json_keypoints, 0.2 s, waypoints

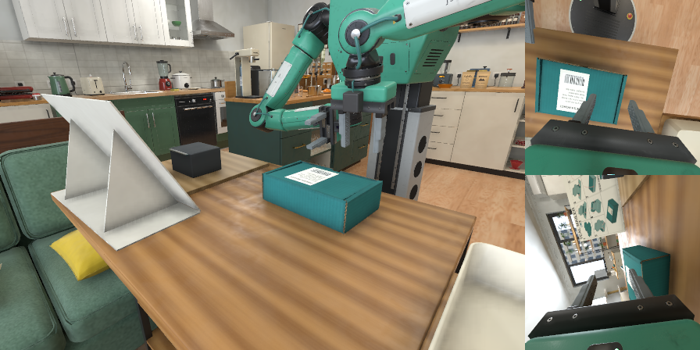R 379 -9 140, 98 9 -17, -17 -2 -99, 60. L 448 190 161, -16 -2 -99, -10 99 0, 60. Base. Camera 957 504 303, -58 -74 -35, -78 62 -2
{"right": {"points": [261.1, -20.7, 160.0, 385.6, -8.8, 179.2, 372.1, -10.0, 100.3]}, "left": {"points": [467.7, 192.3, 279.8, 443.9, 230.1, 161.3, 452.0, 150.1, 161.5]}, "base": [0.0, 0.0, 0.000]}

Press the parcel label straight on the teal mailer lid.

{"right": {"points": [262.6, -50.3, 171.9, 387.0, -38.9, 191.6, 373.9, -40.1, 112.6]}, "left": {"points": [472.4, 233.2, 294.8, 448.3, 271.5, 176.6, 456.3, 191.5, 176.4]}, "base": [0.2, 0.0, 0.000]}
